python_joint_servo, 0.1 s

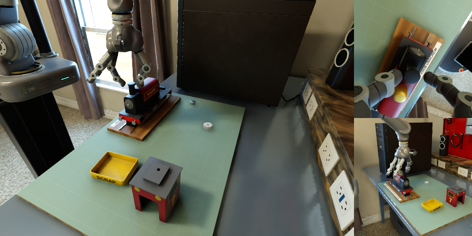R joints -31 10 -11 117 -14 63 150, 473 159 203, 0 0 -100, -85 -53 0, 35, tips 0 -30 176, 30 125 157, 0 28 178, -30 125 157. Torso joints 773. Base. Camera 938 -273 456, -44 71 -55, 84 54 2
arm.servo_j([-0.546, 0.173, -0.196, 2.040, -0.250, 1.094, 2.612])
arm.gripper.move(0.035)
arm.move_thumb(0.000, -0.030, 0.176)
arm.move_index(0.030, 0.125, 0.157)
arm.move_middle(0.000, 0.028, 0.178)
arm.move_ring(-0.030, 0.125, 0.157)
torso.move(0.773)
base.move(0.000, 0.000, 0.000)

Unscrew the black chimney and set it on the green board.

arm.servo_j([-0.547, 0.174, -0.196, 2.040, -0.250, 1.093, 2.624])
